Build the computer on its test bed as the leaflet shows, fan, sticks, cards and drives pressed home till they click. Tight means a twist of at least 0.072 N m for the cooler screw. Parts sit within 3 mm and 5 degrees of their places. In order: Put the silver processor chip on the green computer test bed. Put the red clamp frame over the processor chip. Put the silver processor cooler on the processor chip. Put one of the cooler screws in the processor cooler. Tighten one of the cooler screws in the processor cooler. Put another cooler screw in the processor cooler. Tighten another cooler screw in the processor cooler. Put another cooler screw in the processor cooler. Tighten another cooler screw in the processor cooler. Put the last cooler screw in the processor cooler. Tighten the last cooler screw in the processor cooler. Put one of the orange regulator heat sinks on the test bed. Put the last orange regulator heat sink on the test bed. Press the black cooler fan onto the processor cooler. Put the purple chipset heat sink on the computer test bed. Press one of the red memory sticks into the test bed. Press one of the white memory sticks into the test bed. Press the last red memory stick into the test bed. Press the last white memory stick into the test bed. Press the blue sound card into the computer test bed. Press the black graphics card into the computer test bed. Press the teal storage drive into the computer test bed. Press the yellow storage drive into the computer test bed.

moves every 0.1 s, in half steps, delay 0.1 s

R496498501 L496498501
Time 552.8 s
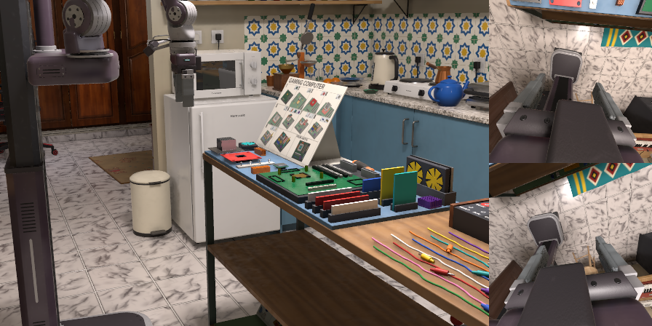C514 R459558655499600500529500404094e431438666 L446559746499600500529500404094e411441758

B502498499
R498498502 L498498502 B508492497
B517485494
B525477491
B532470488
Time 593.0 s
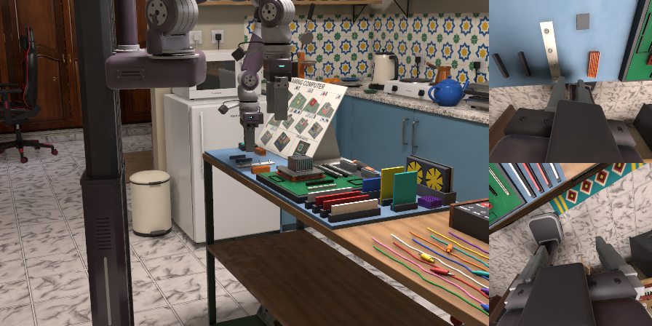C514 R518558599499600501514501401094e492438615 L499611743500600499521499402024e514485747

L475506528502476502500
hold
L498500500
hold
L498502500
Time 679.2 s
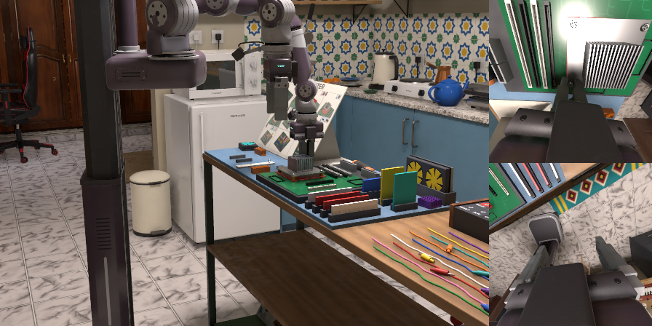C514 R518558599499600501514501401094e490439616 L545616713500600501407501464013e519493718

L498498502500386500500
L498498502500386500500
L498498500498386500500
L496498501498386498500
L496498503500386500500
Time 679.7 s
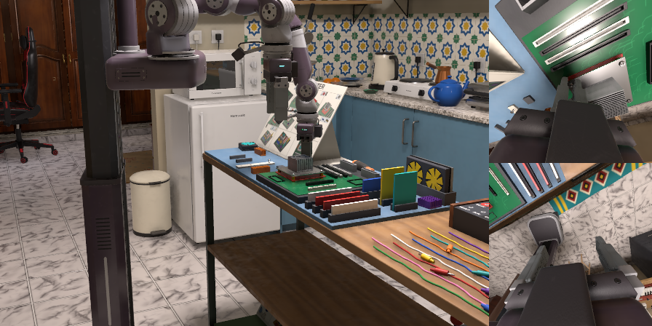C514 R518558599499600501514501401094e490439616 L545616713500600500487500401013e519493718

L498498502500386500500
L498498500500386500500
L498498500498386500500
L498500500498386498500
L498500502500386498500
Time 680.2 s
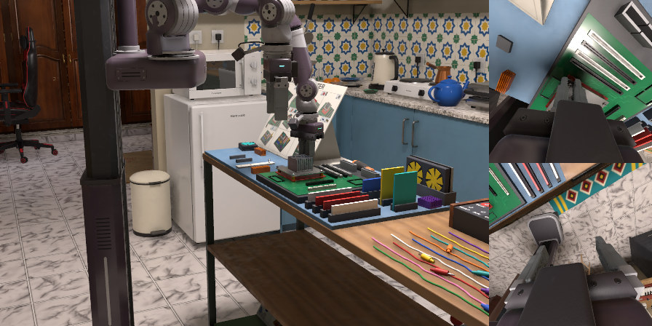C514 R518558599499600501514501401094e490439616 L545616712499600500580501440013e519493718

L496498503500386500500
L498498500498386500500
L498498500500386500500
L498498502500386500500
L498498500500390498500
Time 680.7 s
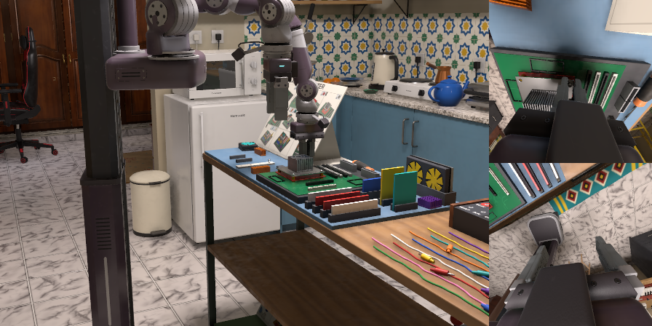C514 R518558599499600501514501401094e490439616 L545616713499600500591501541013e519494718

L498498500500412498500
L496498499500438500487
L496498501500468500500
hold
hold
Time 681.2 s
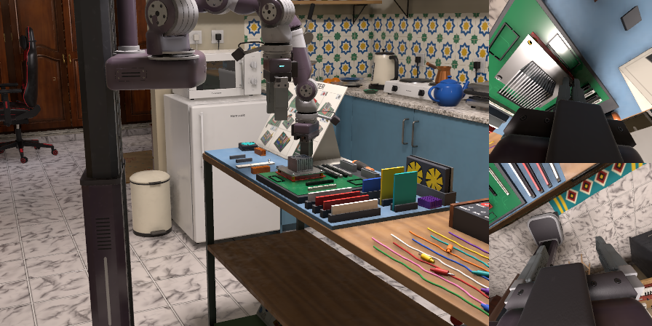C514 R518558599499600501514501401094e490439616 L545616712500600500543500590008e519493718

L498498502500510500500
L498498502500548500500
L498498502500590500500
L498498502500610500500
Re500500500 L498498502500614500500e508498498
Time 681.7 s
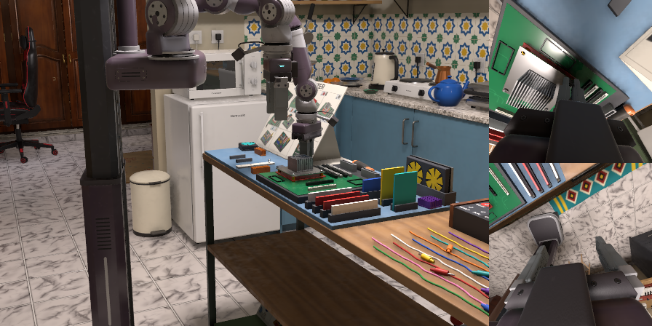C514 R518558599499600501514501401094e490439616 L545616712500600500571500571008e519493718

L498498502500612500500
L498498502500614500500
L498498502500614500500
L498498502500614500500
L498498502502614500500
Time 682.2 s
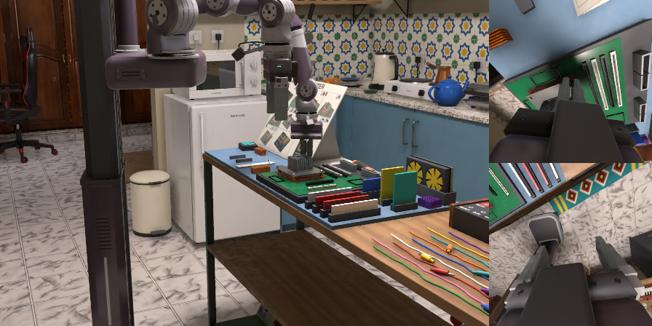C514 R518558599499600501514501401094e490439616 L545616712500600500596500472008e519493718

L498498502502614500500
L498498502500616500500
L498498502500614500500
L498498502500614500500
L498498502502614500500
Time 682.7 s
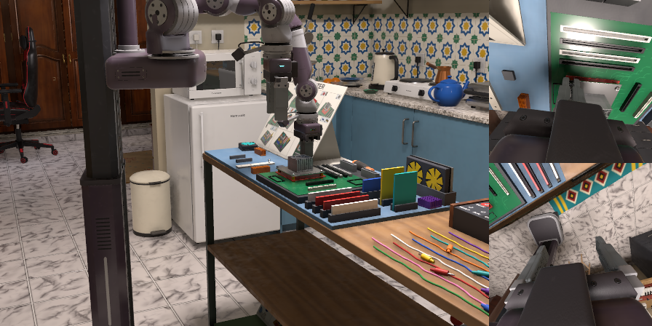C514 R518558599499600501514501401094e490439616 L545616712500600500522500403008e519493718

L498498502502614500500
L498498502502614500500
L498498502500614500500
L498498502500614500500
L498498502500614500500
